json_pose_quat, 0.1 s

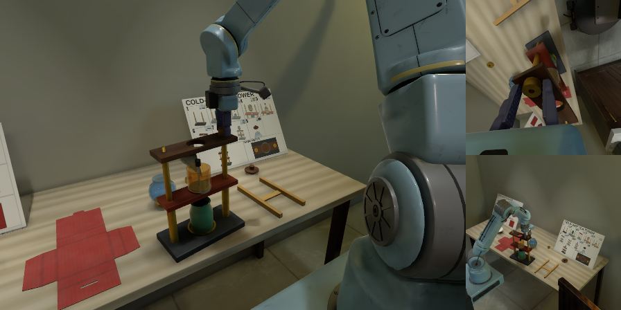R 509 -20 275, 0 0 -100, -99 16 0, 35. Camera -17 282 477, 78 -48 -40, -52 -85 -1
{"arm": {"position": [0.509, -0.020, 0.275], "rotation": [0.001, 0.647, -0.762, 0.000], "gripper": 0.035}}

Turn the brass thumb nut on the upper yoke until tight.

{"arm": {"position": [0.510, -0.028, 0.275], "rotation": [0.001, 0.802, -0.597, 0.000]}}
